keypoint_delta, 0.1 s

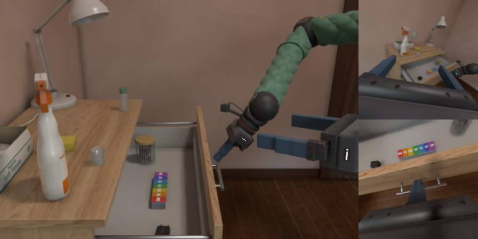R 120 505 1015, -62 79 0, 0 0 100, 0. L 160 212 516, -77 10 63, 63 4 77, 110. Camera 637, 0 35 94, 100 0 0

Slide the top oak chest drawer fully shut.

R479500500 L500500500
